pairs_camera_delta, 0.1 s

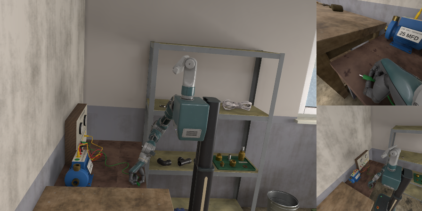R -119 464 1625, 15 97 -17, -90 6 -44, 3, tips 18 33 106, 18 60 108, 6 43 74, -10 40 66, -22 39 59. Base. Camera 851, 8 -97 -24

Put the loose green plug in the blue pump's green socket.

grip=-3 thumb thumb_x=+0 thumb_y=+1 thumb_z=+0 index index_x=+0 index_y=-2 index_z=+0 middle middle_x=+0 middle_y=+0 middle_z=+0 ring ring_x=+0 ring_y=+0 ring_z=+0 little little_x=+0 little_y=+0 little_z=+0 | base forward=+0 left=+0 turn_left=+0.0
